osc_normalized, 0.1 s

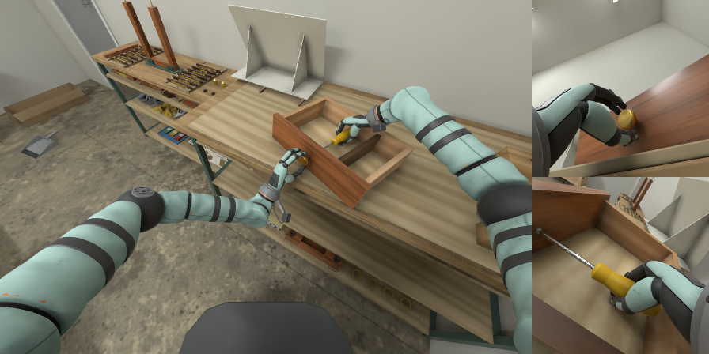R 642 -255 39, -13 18 -97, 83 56 -1, 0, tips 11 34 103, 18 45 104, 4 41 103. L 537 -107 61, 58 -82 0, -26 -18 -95, 39, tips 13 -14 104, 20 -65 105, 5 -65 105. Base. Head 0 42. Camera 175 -2 464, 60 0 -80, 0 -100 0

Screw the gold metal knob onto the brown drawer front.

[0.000, 0.000, 0.000, 0.000, 0.000, 0.000, 1.00, 0.007, 0.001, 0.000, 0.000, 0.000, 0.000, 0.000, 0.000, 0.000, 0.000, 0.000, 0.000, -0.186, 0.262, -0.003, 0.03, 0.000, 0.000, 0.000, 0.000, 0.000, 0.000, 0.000, 0.000, 0.000, 0.000, 0.000, 0.000, 0.000, 0.000]
